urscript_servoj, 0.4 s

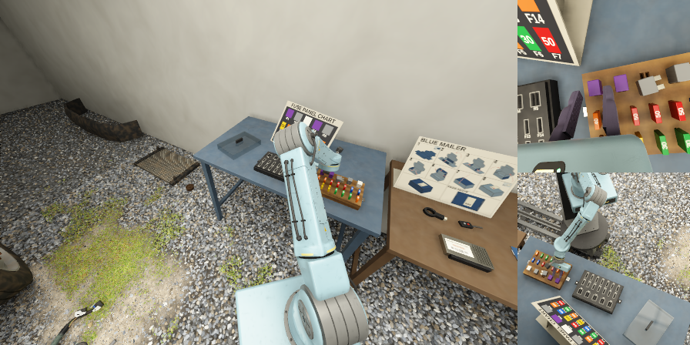R joints -2 56 -46 101 -54 -24 -81, 627 -336 101, 51 -46 -72, -67 -74 0, 32. Torso joints 541. Base. Head -12 43. Camera 22 168 714, 72 -15 -68, -20 -98 0
servoj([-0.0338, 0.9740, -0.8081, 1.7544, -0.9359, -0.4203, -1.4100])
rq_move(142)
set_torso([0.541])
set_base([0.000, 0.000, 0.0000])
set_head([-0.2008, 0.7491])

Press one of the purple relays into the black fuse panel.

servoj([-0.0172, 1.0249, -0.7892, 1.6975, -0.9224, -0.4101, -1.4000])
set_base([0.000, 0.000, -0.0002])
set_head([-0.1979, 0.7489])
